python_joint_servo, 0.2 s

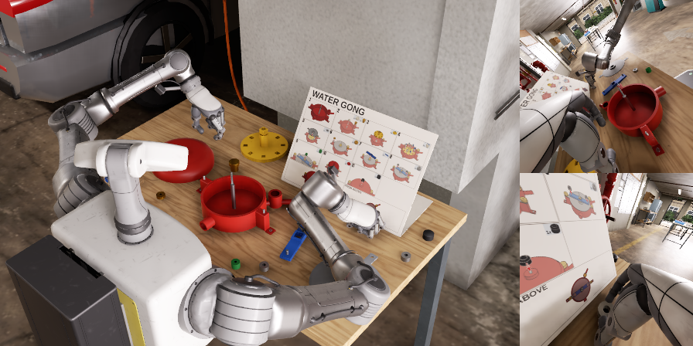R joints 55 19 -60 83 17 -106 136, 735 -83 3, 32 12 -94, 34 -94 0, 12, tips 16 30 122, 18 70 123, 7 47 77, -11 44 69. L joints 48 72 -27 91 114 -87 -54, 612 401 176, 0 -1 -100, -11 99 0, 26, tips 15 -22 122, 17 -80 123, 6 -47 80, -11 -43 71. Torso joints 676. Base. Camera -431 -789 1273, 57 54 -62, 67 -74 -3
right.servo_j([0.962, 0.331, -1.055, 1.451, 0.292, -1.853, 2.378])
right.gripper.move(0.012)
right.move_thumb(0.016, 0.030, 0.122)
right.move_index(0.018, 0.070, 0.123)
right.move_middle(0.007, 0.047, 0.077)
right.move_ring(-0.011, 0.044, 0.069)
left.servo_j([0.846, 1.254, -0.480, 1.595, 1.989, -1.526, -0.947])
left.gripper.move(0.026)
left.move_thumb(0.015, -0.022, 0.122)
left.move_index(0.017, -0.080, 0.123)
left.move_middle(0.006, -0.047, 0.080)
left.move_ring(-0.011, -0.043, 0.071)
torso.move(0.676)
base.move(0.000, 0.000, 0.000)

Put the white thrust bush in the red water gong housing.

right.servo_j([0.978, 0.343, -1.062, 1.470, 0.315, -1.865, 2.383])
right.gripper.move(0.000)
right.move_thumb(0.016, 0.034, 0.121)
right.move_index(0.018, 0.066, 0.122)
right.move_middle(0.007, 0.047, 0.074)
right.move_ring(-0.011, 0.044, 0.066)
left.servo_j([0.847, 1.255, -0.479, 1.596, 1.990, -1.527, -0.945])
left.move_thumb(0.015, -0.021, 0.123)
left.move_index(0.017, -0.080, 0.124)
left.move_ring(-0.010, -0.043, 0.072)
torso.move(0.675)
